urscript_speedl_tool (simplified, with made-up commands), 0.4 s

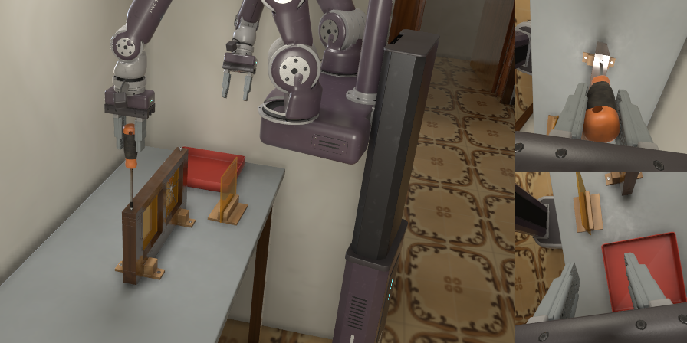R -20 616 1774, -9 91 -42, -98 0 21, 54. L -235 555 1227, 0 100 0, -98 0 20, 33. Base. Camera 928, 3 44 90, 100 -8 0

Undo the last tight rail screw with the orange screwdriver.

right: speedl(in_tool([0.000, 0.000, 0.000, 0.00, 0.00, 0.00]), a=5)
right: rq_move(107)
left: speedl(in_tool([0.000, -0.001, 0.013, -0.01, 0.00, -0.22]), a=5)
left: rq_move(255)
set_base([0.000, 0.000, 0.000])
